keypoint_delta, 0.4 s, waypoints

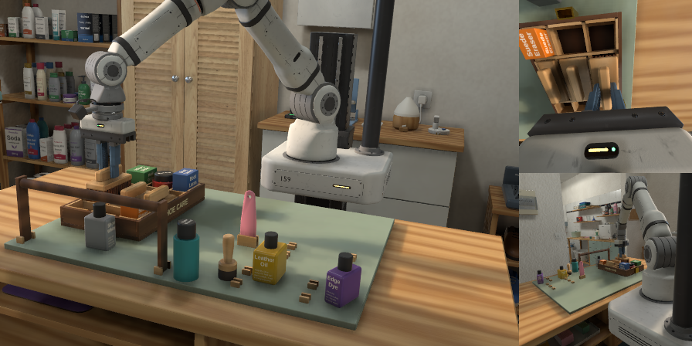R -319 331 1131, 0 100 0, -94 0 35, 17. Base. Camera 440, 1 27 96, 100 -5 0

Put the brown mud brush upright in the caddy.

R500511501496500502505500498 B500500500
